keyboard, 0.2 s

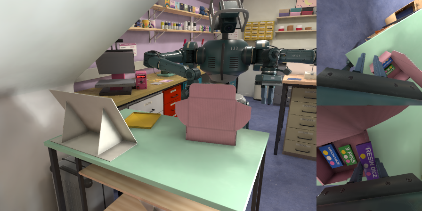R 168 372 1101, 0 100 0, -93 0 36, 35. L 493 281 988, -6 98 -19, -96 -11 -27, 24. Base. Camera 484, -1 28 96, 100 2 0

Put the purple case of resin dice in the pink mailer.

R> d21 f2 s13 q1 x4
